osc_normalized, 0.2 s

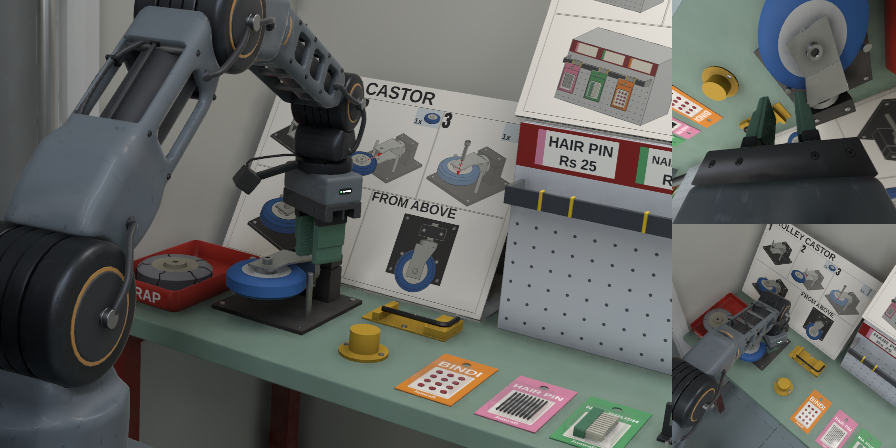R 611 102 916, 1 0 -100, 38 93 0, 26. Camera -504 -614 1342, 81 51 -28, 54 -84 6

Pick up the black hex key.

[0.066, -0.103, -0.005, 0.007, 0.001, 0.577, 0.45]
